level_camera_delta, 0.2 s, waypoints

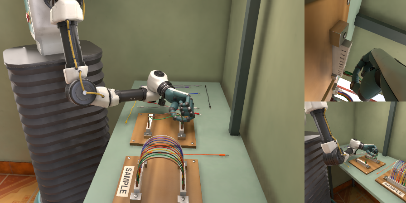R 104 458 778, -9 36 -93, 100 0 -10, 0, tips 18 41 106, 19 50 108, 7 43 71, -10 40 64, -21 39 58. Base. Camera 513, 0 44 90, 100 1 0

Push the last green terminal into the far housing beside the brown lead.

R498511499500500501500t504523481i506479480m500500497r500500498l501500498 B500500500
